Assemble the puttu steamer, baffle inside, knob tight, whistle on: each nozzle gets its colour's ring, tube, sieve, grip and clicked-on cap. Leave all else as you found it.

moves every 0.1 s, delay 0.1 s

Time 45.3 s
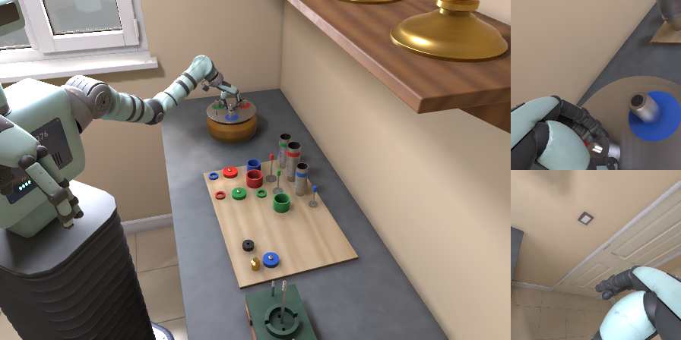C539 R444573327500600500591500458081t513490603i518589604m503590605e366575325 L478698604501600501401501488019t514476604i520445605m506444605e411671548

Lt500501500i500499500m500499500
Lt500501500
Lt500502500i499498500m500498500
Lt500502500i500498500m500498500
Lt500506500i500494500m500495500
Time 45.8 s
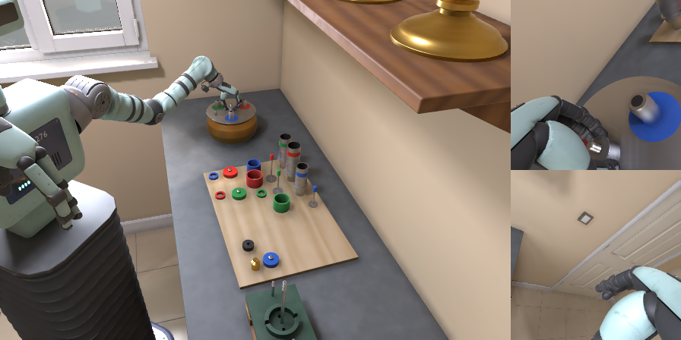C539 R444573327500600500591500458081t513490603i518589604m503590605e366575325 L478699604501600501401501488024t513479605i520442605m505442605e411671548

Lt500508500i500492500m500493500
Li500495500m500495500
Lt499503500
hold
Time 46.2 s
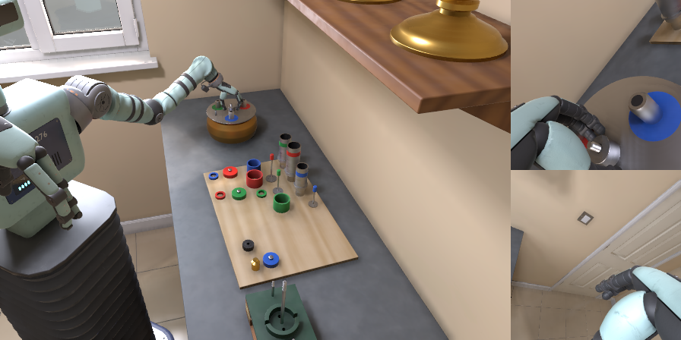C539 R444573327500600500591500458081t513490603i518589604m503590605e366575325 L478699604501600501401501487038t513486605i520435605m506435605e411671548

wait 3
L499491499
L499484498
L499478493
L500474486500501500500
